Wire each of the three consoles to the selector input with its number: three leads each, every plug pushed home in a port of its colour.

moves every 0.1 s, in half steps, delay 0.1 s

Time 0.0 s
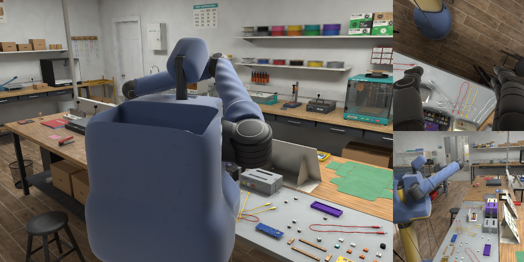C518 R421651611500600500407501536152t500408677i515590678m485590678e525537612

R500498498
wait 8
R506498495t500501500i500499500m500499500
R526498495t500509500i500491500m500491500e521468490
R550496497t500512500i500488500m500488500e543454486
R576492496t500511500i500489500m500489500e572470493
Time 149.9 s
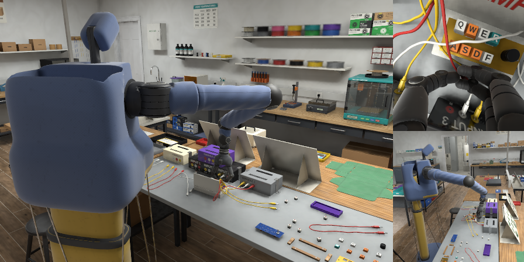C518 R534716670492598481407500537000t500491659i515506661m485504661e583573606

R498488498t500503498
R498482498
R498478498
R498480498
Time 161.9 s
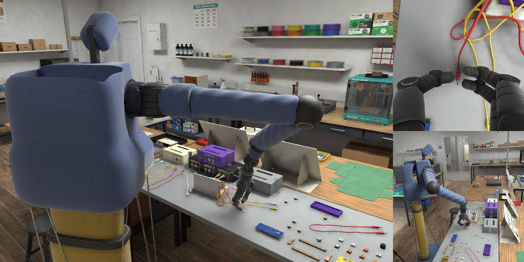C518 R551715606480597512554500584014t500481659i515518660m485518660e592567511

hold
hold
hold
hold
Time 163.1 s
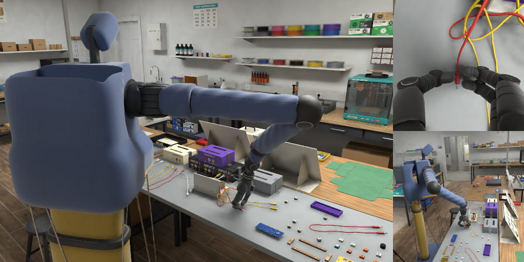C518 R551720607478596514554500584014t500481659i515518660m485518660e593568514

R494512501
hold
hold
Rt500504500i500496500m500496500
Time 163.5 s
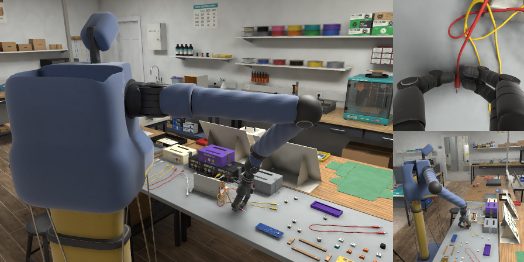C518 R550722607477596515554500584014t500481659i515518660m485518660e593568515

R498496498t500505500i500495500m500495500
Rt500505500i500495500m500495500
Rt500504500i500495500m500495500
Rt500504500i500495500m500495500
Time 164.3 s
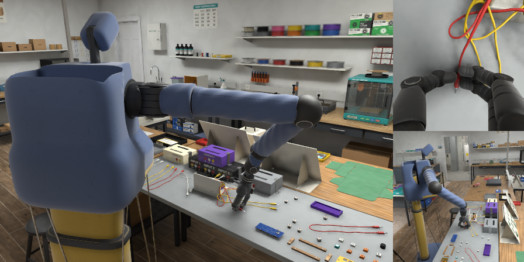C518 R550722607477596515554500584003t500486659i515510659m485512660e593568515

R498492498
R498488498
R498482500m500495498
R496480498i500499500
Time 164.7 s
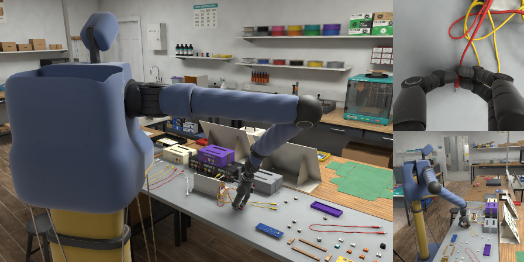C518 R551720607477596515554500584001t500487660i515508659m485513661e593567513

R496478498
R498478500
hold
R498494498
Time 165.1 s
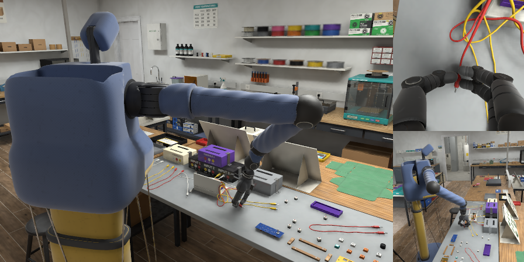C518 R550716607477596515554500584001t500487660i515508659m485512661e592567511

hold
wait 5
R498498496
hold
hold
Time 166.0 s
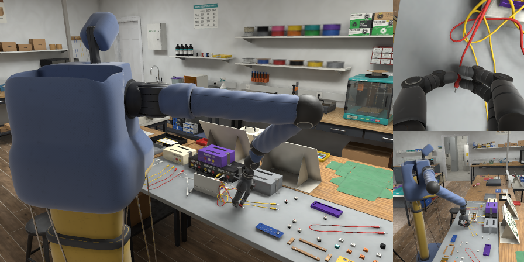C518 R550717607477596515554500584001t500487660i515508659m485512661e592567510

hold
R513480505
R530462515500498500500
R542446534500490498500
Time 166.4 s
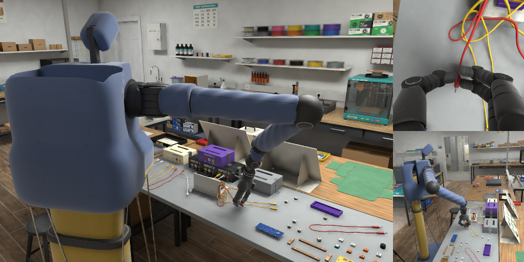C518 R554713608477596515554500584001t500487660i515508659m485512661e592566508

R544438554501480494500
R530438577501462490500
R514446595503446488500
R495460605507434485500
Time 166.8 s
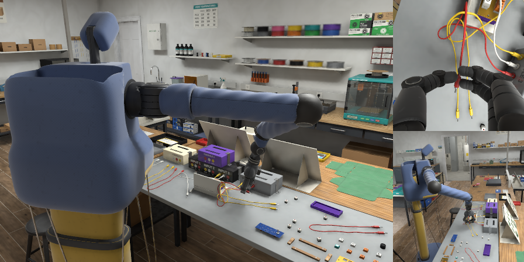C518 R561700624479597511529495595001t500487660i515508659m485512661e594567519

R479472607510428483500
R466482604513426485500
R460492601515426486500
R454504599517428488500
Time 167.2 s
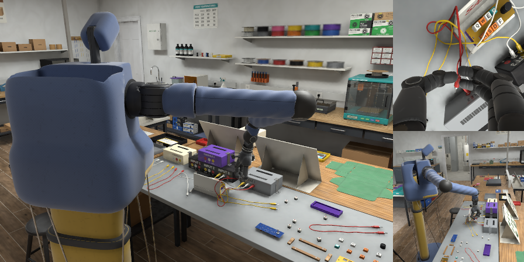C518 R556697647484598510473486595001t500487660i515508659m485512661e597568543

R449512596517430492500e498504599
R445524590518434496500
R444536584516440498500
R442552566514452499500
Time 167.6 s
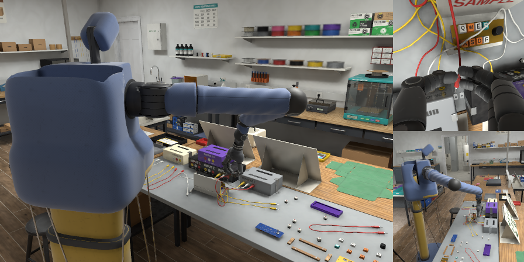C518 R544703668481597513430477568001t500487660i515508659m485513661e595570566

R445562552512466499500
R457560528506482499500
R473546511504494500500
R486524499
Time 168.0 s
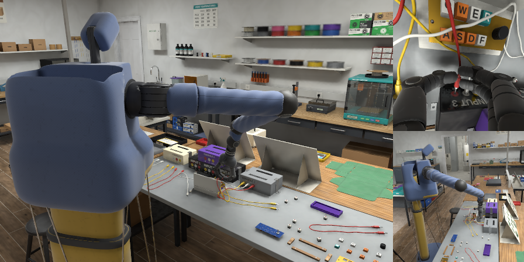C518 R535716676479597514419475553001t500487660i515508659m485513661e592576579

hold
hold
hold
R500498500
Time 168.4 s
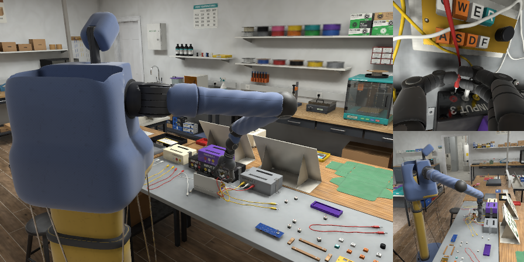C518 R534717676479597515420474553001t500487660i515508659m485513661e592577579

R505498506e499498506
R509498511e497496512
R509498511
R507498509
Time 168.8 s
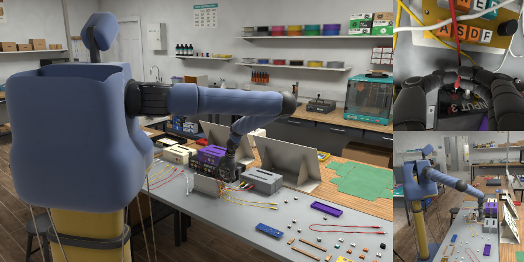C518 R536717678479597515420474553001t500487660i515508659m485513661e592576580

R505496506
R505496506
R505496506
R502496504
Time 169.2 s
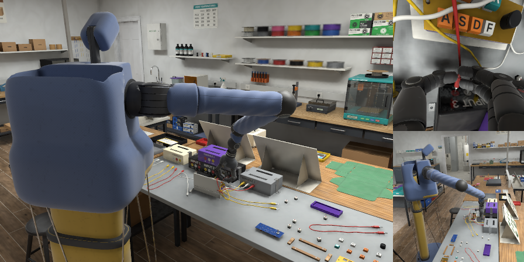C518 R538717679479597515420474554001t500487660i515508659m485513661e592576581

R500496502
hold
hold
hold
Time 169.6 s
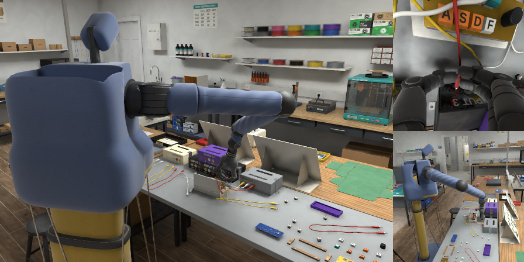C518 R538717680479597515420474554001t500487660i515508659m485513661e592576581

hold
Rt500505496i500498499m500493497
R500496502t500511493i500494497m500489494
Rt500516489i500490494m500485491
R502496504t500517488i500490494m500483490
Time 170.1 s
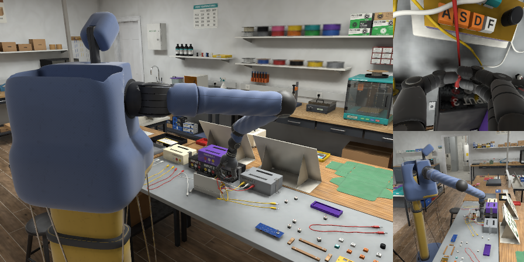C518 R538717680479597515420474554000t500488659i515503657m485513661e592576581

R505496508t500517488m500482490
R507496509i500494497
R507496509
R509496511m500481490
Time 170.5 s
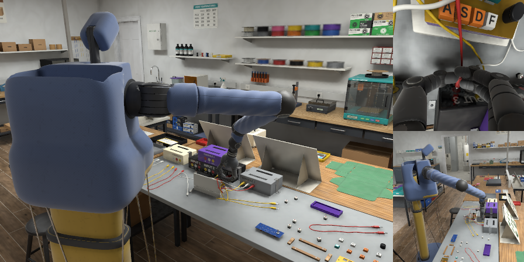C518 R539717681479597515420474553000t500489659i515501656m485513661e592576582

hold
R507496509
R505496506
R502496504
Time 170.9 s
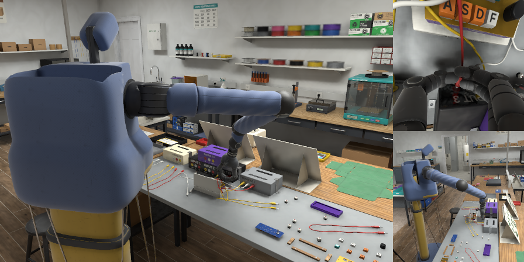C518 R540717681479597515419474553000t500490659i515501656m485513661e591576582

R500496502t500517488i500494496m500480490
R500496500
hold
hold
